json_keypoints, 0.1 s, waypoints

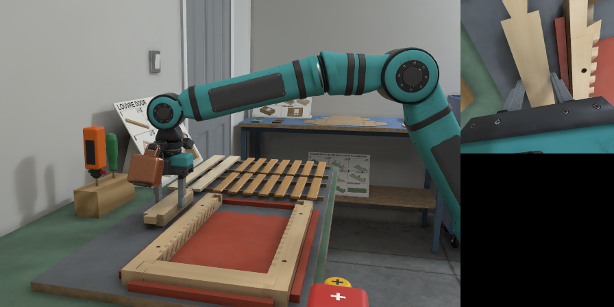R 894 -7 51, 0 0 -100, -98 18 0, 49. Camera 662 1038 387, 8 -98 -20, -100 -8 0
{"arm": {"points": [894.3, -6.8, 171.4, 928.3, -12.9, 51.3, 860.0, -0.3, 51.4]}}

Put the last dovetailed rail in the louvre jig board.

{"arm": {"points": [874.3, -8.3, 221.4, 902.6, -17.2, 101.3, 845.8, 0.9, 101.4]}}
